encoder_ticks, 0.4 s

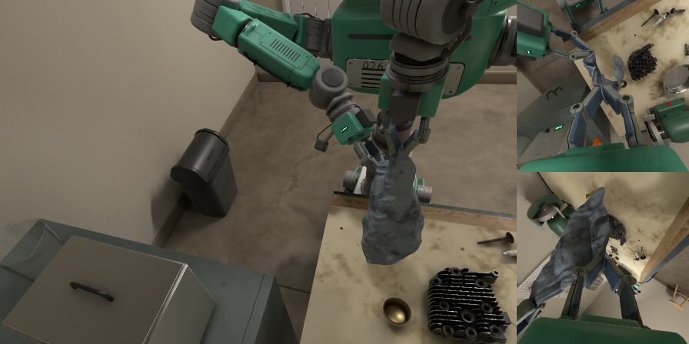R joints 128 25 59 123 37 27 -122, 495 24 1037, 55 67 -49, -81 30 -51, 3. L joints 139 -5 42 52 -22 -94 30, 557 53 1170, -2 0 -100, 9 100 0, 3. Torso joints 236. Base. Camera 951 66 1529, -56 -42 -71, -43 88 -19
3509,2334,2716,3443,2465,2361,657,3,3629,1991,2523,2634,1794,981,2385,3,236,0,0,2048

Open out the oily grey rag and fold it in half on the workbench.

3773,2196,2506,3425,2720,2107,554,0,3677,2031,2502,2751,1856,1008,2615,0,236,0,0,2048
